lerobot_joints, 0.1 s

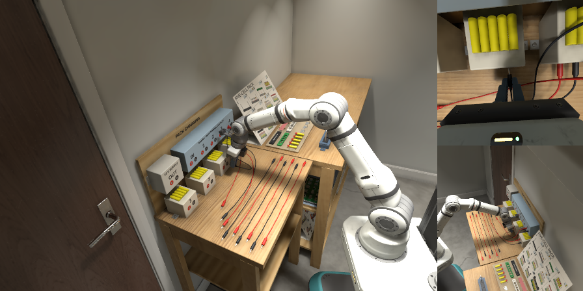R joints 30 31 88 3 46 -9, 619 -311 45, 25 -10 -96, -38 -93 0, 9. Torso joints 361. Base. Camera 454 681 821, 18 -81 -55, -98 -14 -12
{"j1.pos": 29.9, "j2.pos": 31.0, "j3.pos": 87.6, "j4.pos": 3.0, "j5.pos": 46.2, "j6.pos": -9.4, "grip.pos": 8, "t1.pos": 361.2, "forward.pos": 0.0, "left.pos": 0.0, "turn_left.pos": 0.0}

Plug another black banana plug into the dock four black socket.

{"j1.pos": 29.7, "j2.pos": 32.3, "j3.pos": 85.4, "j4.pos": 2.9, "j5.pos": 47.1, "j6.pos": -9.1, "grip.pos": 0, "t1.pos": 361.2, "forward.pos": 0.1, "left.pos": 0.0, "turn_left.pos": 0.0}
